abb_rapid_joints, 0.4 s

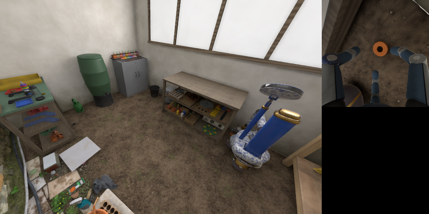R joints -17 71 1 109 99 21 0, 394 213 90, -6 38 -92, 14 -91 -39, 78, tips 0 -47 146, 40 23 146, -40 23 147. Torso joints 10. Base. Camera -1522 383 1591, 61 52 -60, 68 -74 4
MoveAbsJ [-17.2,71.1,1.4,108.7,98.9,21.4,0.1], vmax, fine, tool0;
g_MoveTo 77.8;
Set_thumb [0.0,-47.2,146.5];
Set_index [40.4,23.4,146.4];
Set_middle [-40.4,23.5,146.6];
Set_torso [10.0];
Set_base [0.0,0.0,0.0];

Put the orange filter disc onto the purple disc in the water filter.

MoveAbsJ [-38.1,69.6,-8.3,105.4,76.6,13.4,36.4], vmax, fine, tool0;
g_MoveTo 77.7;
Set_thumb [0.0,-47.0,146.5];
Set_index [40.4,23.0,146.3];
Set_middle [-40.7,23.7,146.6];
Set_base [0.0,0.1,0.0];
